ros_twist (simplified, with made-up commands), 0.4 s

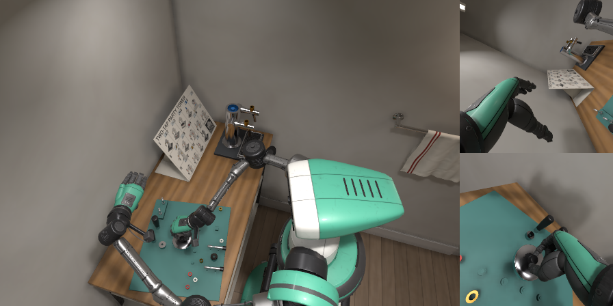R 517 4 841, 0 0 -100, 99 16 0, 7, tips 15 31 124, 15 61 125, 7 44 64, -10 41 57, -22 41 52. L 643 31 1162, 42 -50 -76, 14 86 -49, 96, tips 15 12 123, 21 -106 124, 4 -106 125, -13 -107 122, -28 -104 102. Base. Camera 169 501 2084, 18 -62 -76, -95 -30 2

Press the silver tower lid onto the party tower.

right_twist: {linear: {x: -0.002, y: -0.060, z: 0.032}, angular: {x: 0.00, y: 0.00, z: 0.00}}
right_gripper: {position: 0.000}
right_thumb: {thumb_x: 0.000, thumb_y: 0.000, thumb_z: 0.000}
right_index: {index_x: 0.000, index_y: 0.000, index_z: 0.000}
right_middle: {middle_x: 0.000, middle_y: 0.003, middle_z: -0.001}
right_ring: {ring_x: 0.001, ring_y: 0.004, ring_z: -0.001}
right_little: {little_x: 0.000, little_y: 0.000, little_z: 0.000}
left_twist: {linear: {x: 0.000, y: 0.000, z: 0.000}, angular: {x: 0.00, y: 0.00, z: 0.00}}
left_gripper: {position: 0.096}
left_thumb: {thumb_x: 0.000, thumb_y: 0.000, thumb_z: 0.000}
left_index: {index_x: 0.000, index_y: 0.000, index_z: 0.000}
left_middle: {middle_x: 0.000, middle_y: 0.000, middle_z: 0.000}
left_ring: {ring_x: 0.000, ring_y: 0.000, ring_z: 0.000}
left_little: {little_x: 0.000, little_y: 0.000, little_z: 0.000}
cmd_vel: {linear: {x: 0.000, y: 0.000}, angular: {z: 0.000}}
